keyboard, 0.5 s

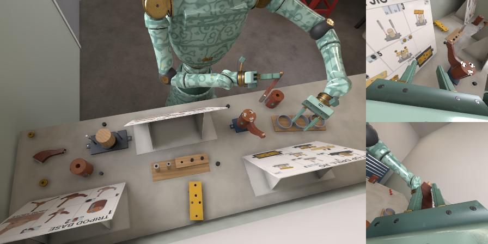R 414 645 517, 89 -41 -19, -45 -72 -52, 25. L 546 772 357, -59 58 -57, -69 0 72, 50. Base. Camera 966, 4 91 42, 100 -4 0

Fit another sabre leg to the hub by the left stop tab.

R> d25 f84 w6 k1 e6 j2 x10
